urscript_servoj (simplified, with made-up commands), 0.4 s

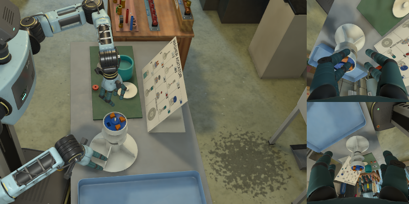R joints 89 80 -73 121 112 -83 -122, 409 -235 341, 11 41 -91, -97 26 0, 112, tips 19 -66 131, 19 66 131, -19 66 131, -19 -66 131. L joints 100 38 -91 111 93 -85 -52, 452 82 294, 14 -9 -99, 57 82 1, 34, tips 18 25 131, 19 -25 131, -19 -24 131, -19 24 131. Torso joints 748. Base. Camera 589 -855 1516, 2 62 -79, 99 12 12
right: servoj([1.5590, 1.3953, -1.2726, 2.1146, 1.9504, -1.4435, -2.1265])
right: rq_move(0)
right: set_thumb([0.019, -0.066, 0.131])
right: set_index([0.019, 0.066, 0.131])
right: set_middle([-0.019, 0.066, 0.131])
right: set_ring([-0.019, -0.066, 0.131])
left: servoj([1.7453, 0.6663, -1.5867, 1.9306, 1.6183, -1.4808, -0.9066])
left: rq_move(178)
left: set_thumb([0.018, 0.025, 0.131])
left: set_index([0.019, -0.025, 0.131])
left: set_middle([-0.019, -0.024, 0.131])
left: set_ring([-0.019, 0.024, 0.131])
set_torso([0.748])
set_base([0.000, 0.000, 0.0000])

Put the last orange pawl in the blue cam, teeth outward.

right: servoj([1.5600, 1.3938, -1.2721, 2.1141, 1.9498, -1.4453, -2.1249])
left: servoj([1.6980, 0.9358, -1.7005, 2.0627, 1.6261, -1.5269, -0.7555])
left: rq_move(179)
left: set_thumb([0.019, 0.025, 0.131])
